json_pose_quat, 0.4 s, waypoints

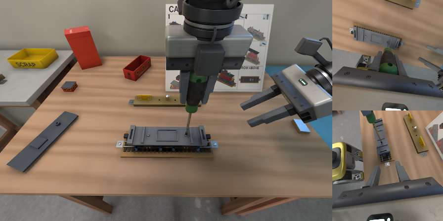R 339 -202 132, 3 71 -71, 100 -5 0, 43. L 326 -56 198, 0 0 -100, 1 -100 0, 32. Base. Head 0 48. Camera 118 0 387, 67 0 -74, 0 -100 0
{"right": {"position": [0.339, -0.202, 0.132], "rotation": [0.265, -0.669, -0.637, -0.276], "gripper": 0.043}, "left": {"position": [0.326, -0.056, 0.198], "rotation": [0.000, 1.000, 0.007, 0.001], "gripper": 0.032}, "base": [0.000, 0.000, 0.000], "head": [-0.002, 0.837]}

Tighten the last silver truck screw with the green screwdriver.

{"right": {"position": [0.340, -0.202, 0.132]}, "left": {"position": [0.326, -0.054, 0.194], "rotation": [0.001, 0.898, -0.441, -0.004], "gripper": 0.022}, "head": [-0.009, 0.824]}
